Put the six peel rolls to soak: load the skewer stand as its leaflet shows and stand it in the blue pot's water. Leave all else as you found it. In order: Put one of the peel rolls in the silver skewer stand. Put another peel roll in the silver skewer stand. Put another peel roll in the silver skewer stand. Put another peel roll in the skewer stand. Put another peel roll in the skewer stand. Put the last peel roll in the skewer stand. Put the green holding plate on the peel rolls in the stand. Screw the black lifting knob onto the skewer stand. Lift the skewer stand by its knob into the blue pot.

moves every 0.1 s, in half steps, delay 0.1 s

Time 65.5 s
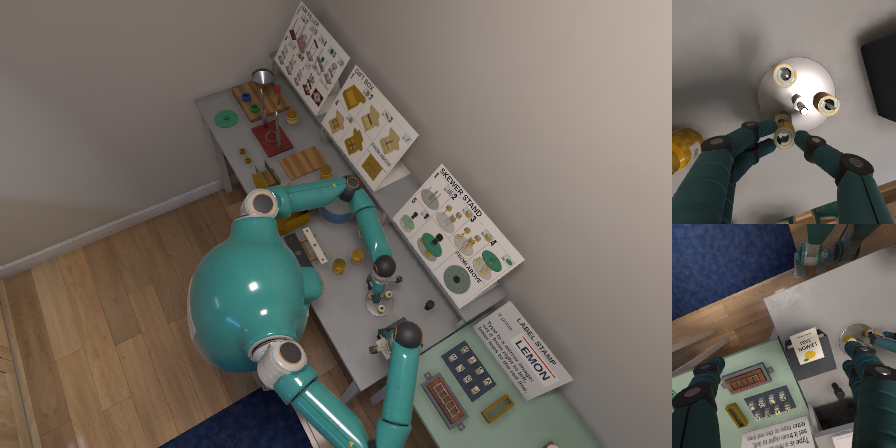C561 R573813312501600500478500597126t500425646i512574647m488574647e553776244 L569860380500600500503500400018t500519645i512485646m488484646e539792447

L502530501
L500518500
L501506498
hold
L500500500
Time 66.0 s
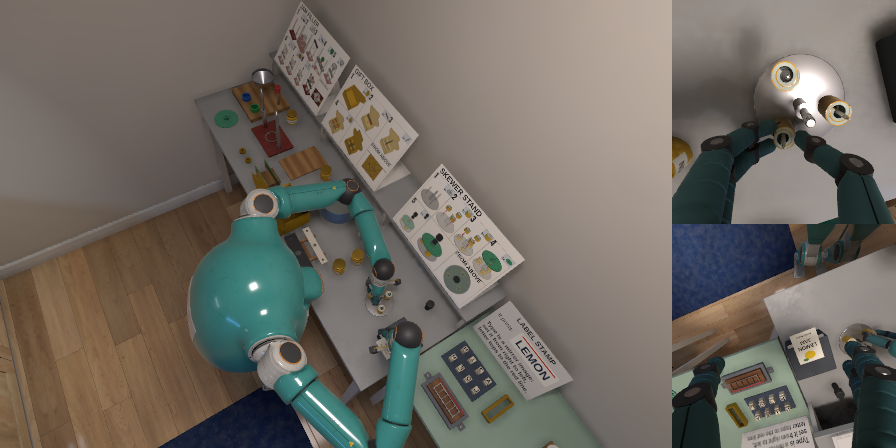C561 R573813312501600500478500597126t500425646i512574647m488574647e553776244 L569865380500600500503500400018t500519645i512485646m488484646e539794447

Lt500498499m500502499
Lt500499500i500501500m500501500
L500502500t500501500i500499500m500499500
Lt500502500i500497500m500497500
L500498500t500503500i500496500m500496500
L500474500t500504500i500495500m500495500
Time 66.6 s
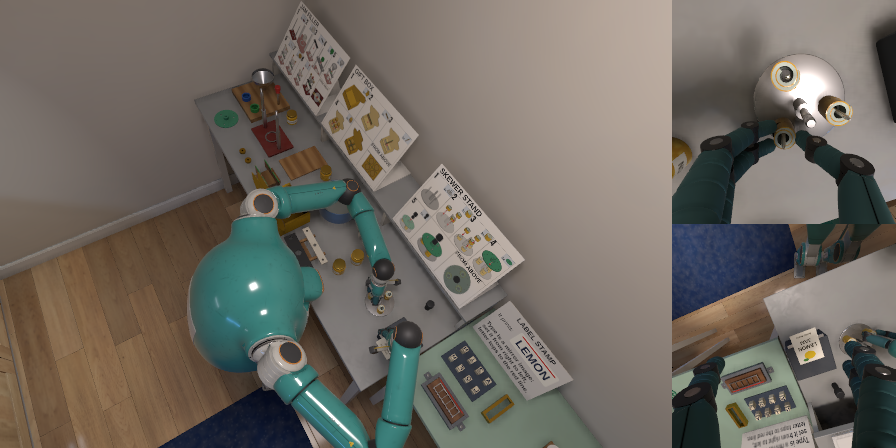C561 R573813312501600500478500597126t500425646i512574647m488574647e553776244 L569865380500600500503500400021t500521645i512483646m488483646e539795447

L500446500t500512500i500487500m500487500
L496422502t500509500
L488414505t500507500
L463420513
L438438521
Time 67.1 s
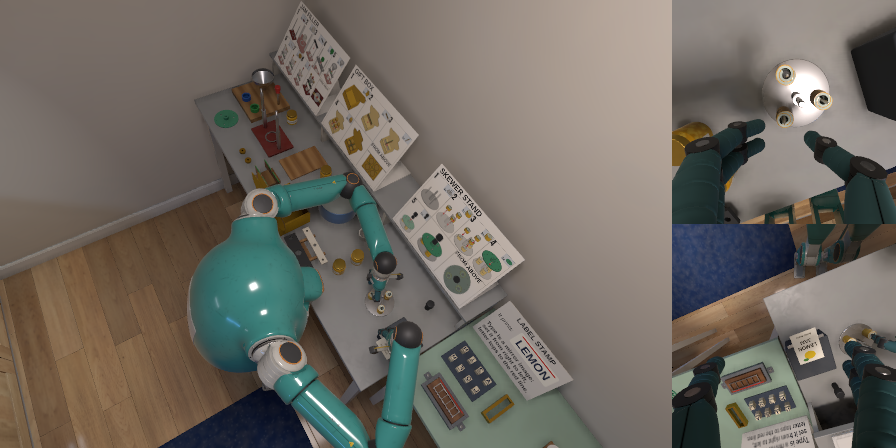C561 R573813312501600500478500597126t500425646i512574647m488574647e553776244 L567848380501600500503500400045t500532646i512470646m488470646e539784451

L437462523
L452482517
L474494509
L492498504
hold
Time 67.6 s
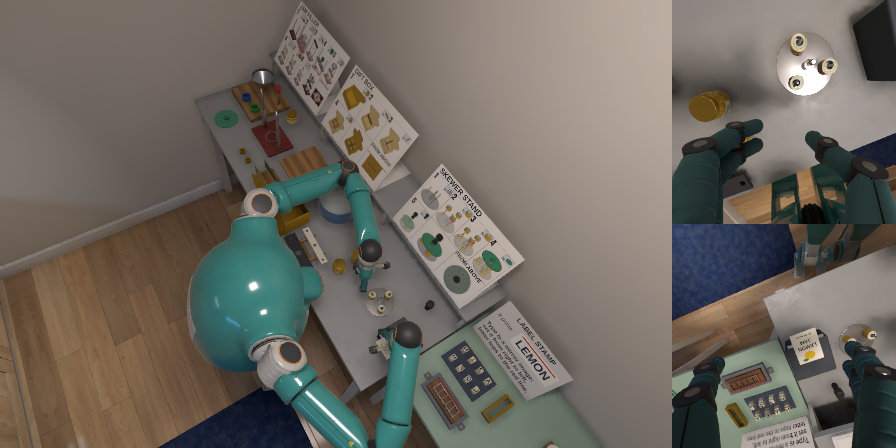C561 R573813312501600500478500597126t500425646i512574647m488574647e553776244 L555841385501600500503500400046t500532646i512469646m488469646e536781457

hold
B499501501
B498504503
B497509507
L499500502 B496514511
B494519514
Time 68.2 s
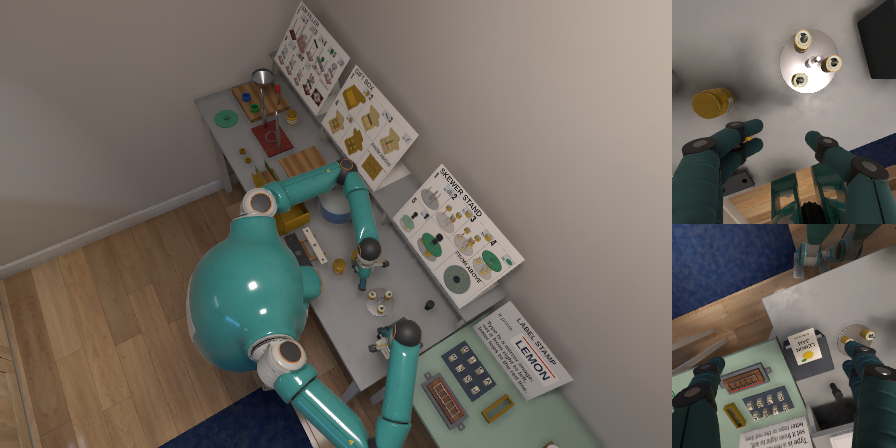C561 R572813316501600500476500597126t500425646i512574647m488574647e553776248 L553841388500600500504500400046t500532646i512469646m488469646e532781461

B492523517
B491527520
B490530522
B489532524
B488534526
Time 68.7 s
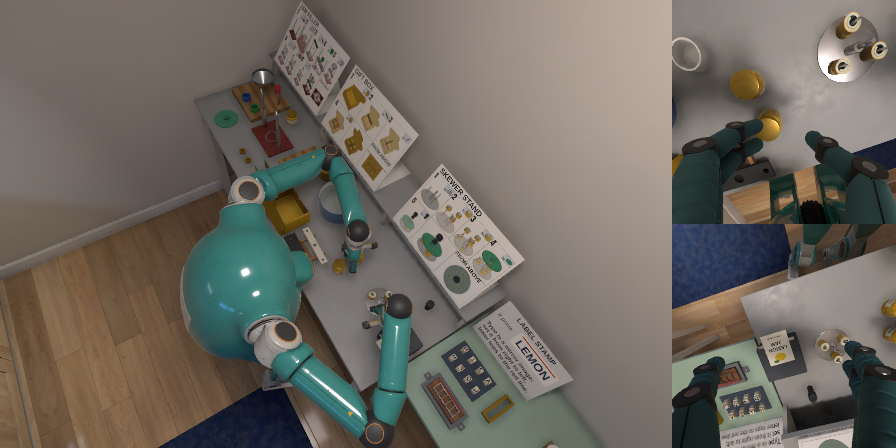C561 R567813336501600500469500595126t500425646i512574647m488574647e553776268 L543841406500600500511500401046t500532646i512469646m488469646e515781478

B487536528
B487537529
B487538529
B487537528
B487536527
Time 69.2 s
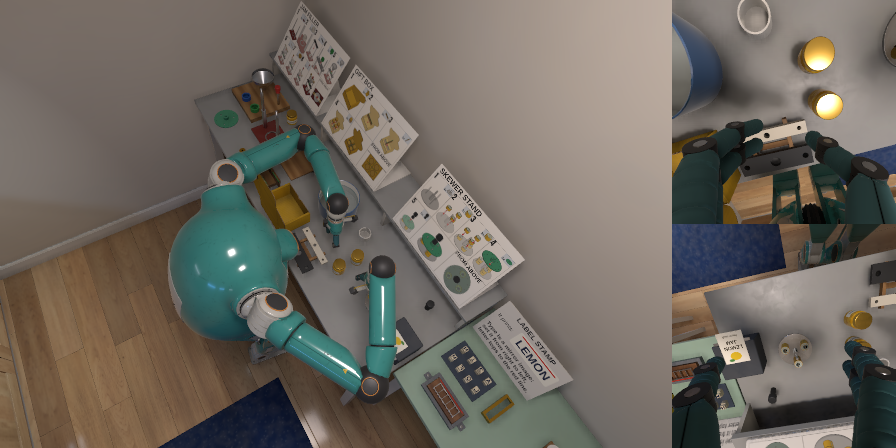C561 R557813364501600500460500591126t500425646i512574647m488574647e550776295 L525841431500600500522500402046t500532646i512469646m488469646e490781500

B487535527
B488533525
B490530523
B491527520
B492523518
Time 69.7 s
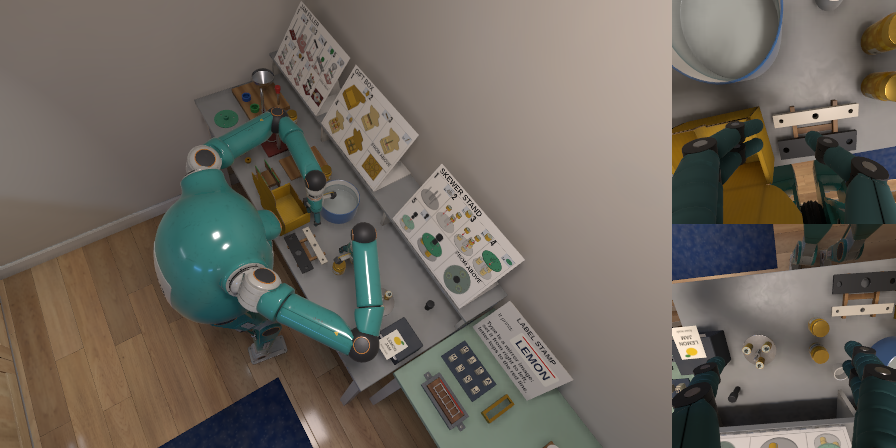C561 R546813385501600500452500588126t500425646i512574647m488574647e545776313 L509841450500600500530500405046t500532646i512469646m488469646e470781514

B493519515
B495515511
B497510508
B498505504
hold
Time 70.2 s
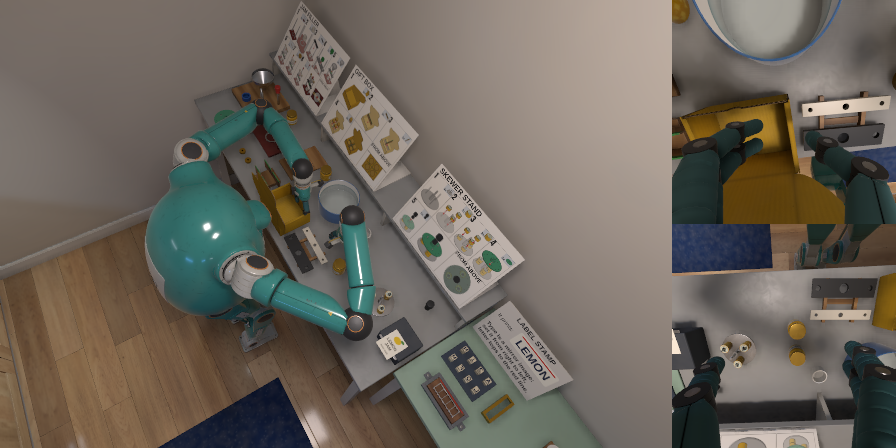C561 R538813398501600500447500585126t500425646i512574647m488574647e542776326 L498841461500600500535499406046t500532646i512469646m488469646e456781522

hold
hold
hold
hold
L497486503t500501500i500498500m500498500
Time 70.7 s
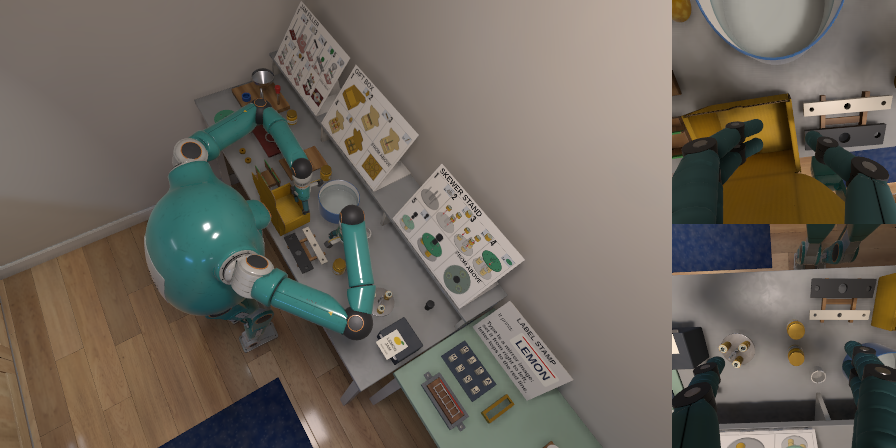C561 R539813398501600500447500585126t500425646i512574647m488574647e542776326 L498841460500600500535500406046t500532646i512469646m488469646e456781522

L495466506
L493442512
L487426518t500501500
L476412535
L462412554
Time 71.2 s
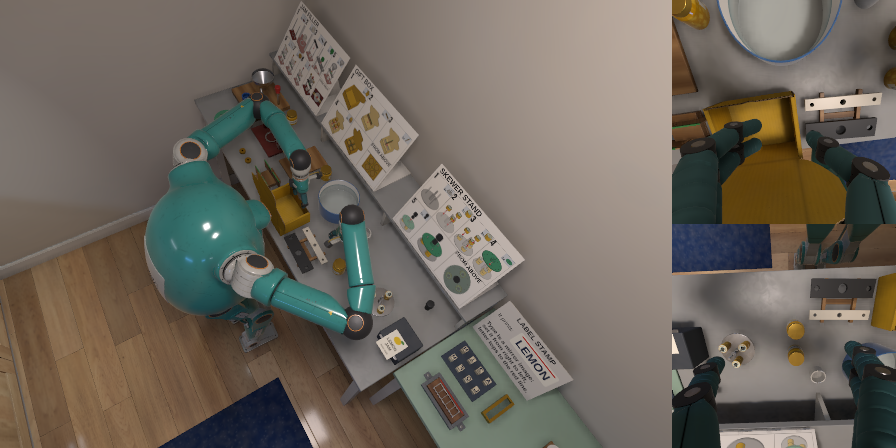C561 R539813398501600501447500585126t500425646i512574647m488574647e542776326 L496827464500600500535500406049t500533646i512468646m488468646e452772526

L444438579500498500500
L432472597500496500500
L424494606500492503500
L426500607500488503500
L426500607502486501500e354476524
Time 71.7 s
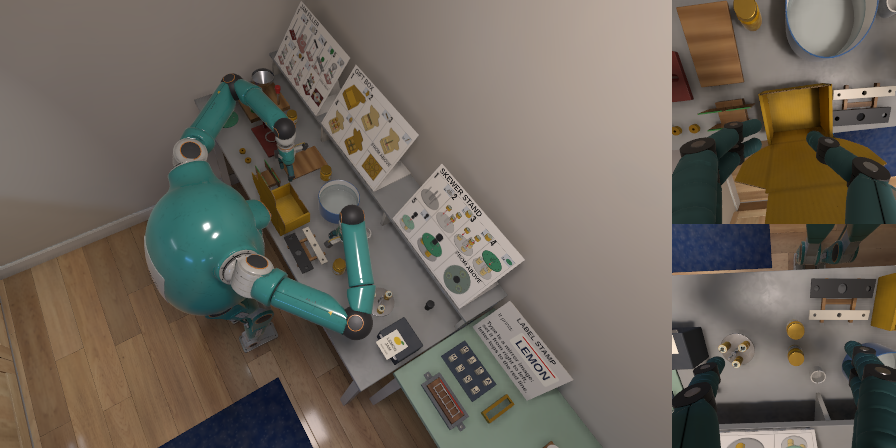C561 R539813398501600501447500585126t500425646i512574647m488574647e542776326 L479816487500600500539499408049t500533646i512468646m488468646e421766539

L426502607500486500500e350468508
L424502606500486500500
L426502607502484501500
L426502607502484501500
L427504606500486500500
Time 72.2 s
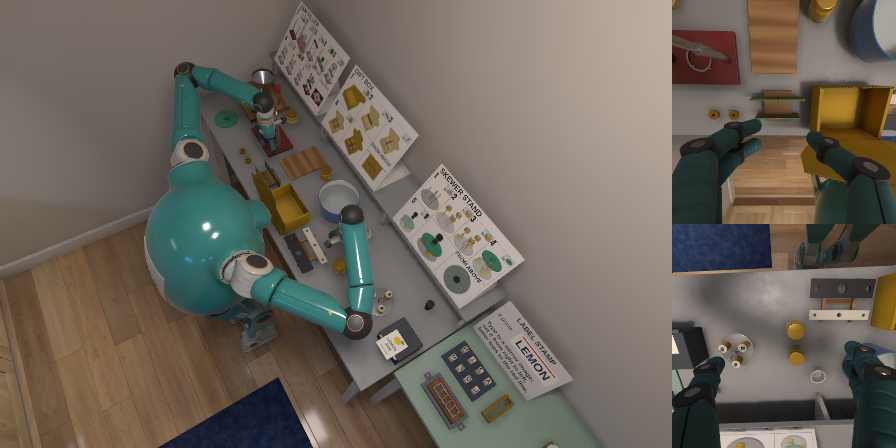C561 R538813398501600501447500585126t500425646i512574647m488574647e542776326 L459817516500600500551500414049t500533646i512468646m488468646e384757535

L427508606500486500500
L427516606502486501500
L427526606502486501500
L428534604502486501500
L429542600500488500500
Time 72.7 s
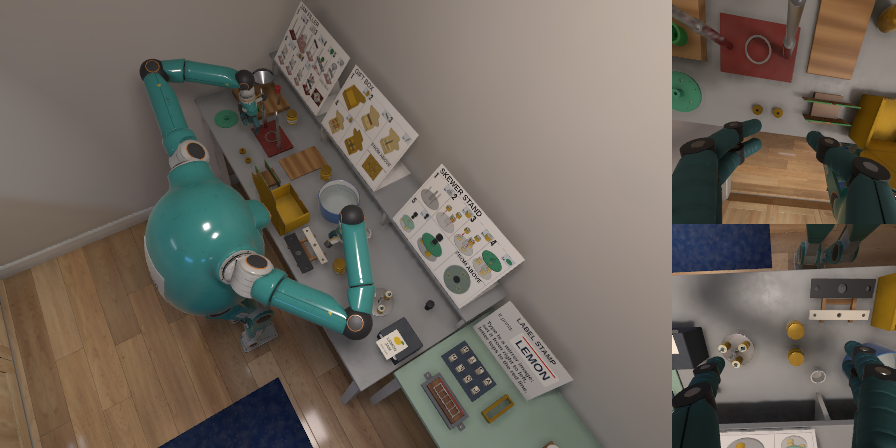C561 R539813398501600501447500585126t500425646i512574647m488574647e542776326 L438821544500600499562500422049t500533646i512468646m488468646e367748525

L431548598500488500500
L431552598503486500500
L431554598503486500500
L432556597502488501500
L433558595502488501500
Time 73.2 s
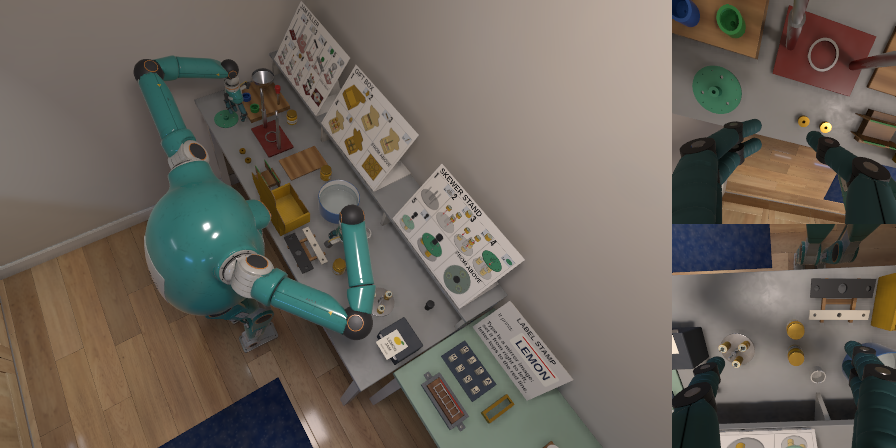C561 R539813398501600501447500585126t500425646i512574647m488574647e542776326 L419834571500600499571499430049t500533646i512468646m488468646e367750526

L434560594502488501500
L437564591503488500500
L446566577503490500500
L460566560502492501500e533550525
L476558538500494500500
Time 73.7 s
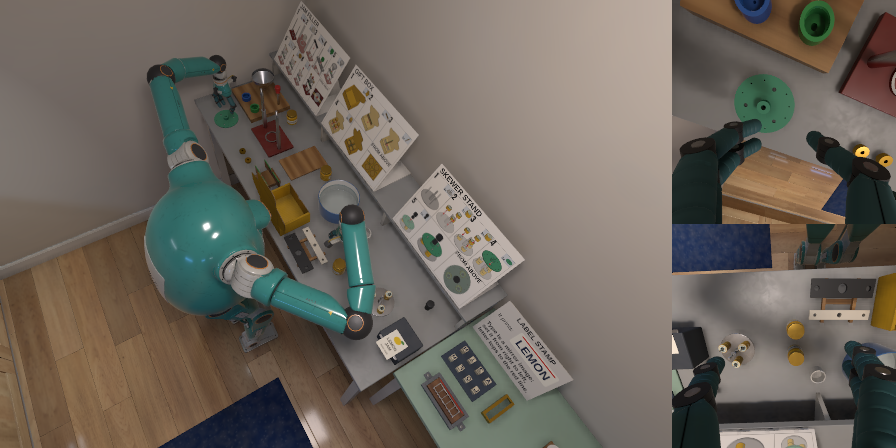C561 R538813398501600501447500585126t500425646i512574647m488574647e542776326 L403851594500600499578500437049t500533646i512468646m488468646e374763534

L490544521
L495526506
hold
L500500500
hold
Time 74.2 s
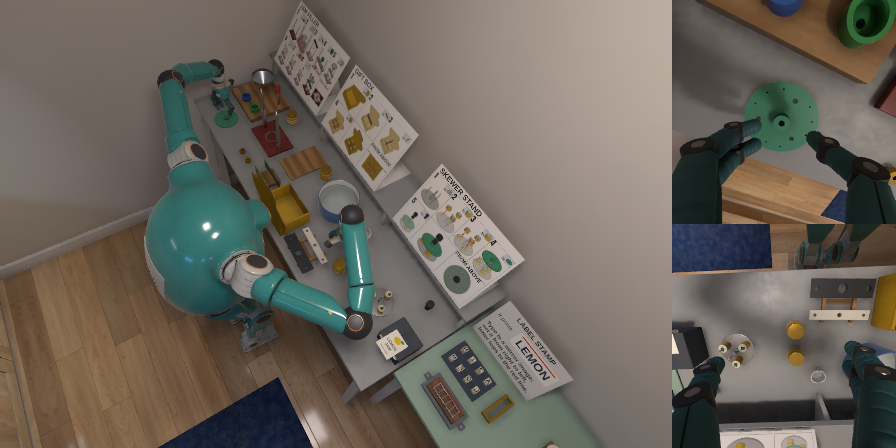C561 R539813398501600500447500585126t500425646i512574647m488574647e542776326 L400859598500600499579500439049t500533646i512468646m488468646e377767535

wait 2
L500508500t500495500i500505500m500505500
L499516502
L497526503t500495500
L497532503t500495500i500505500m500504500
L499534502t500495500i500505500m500504500
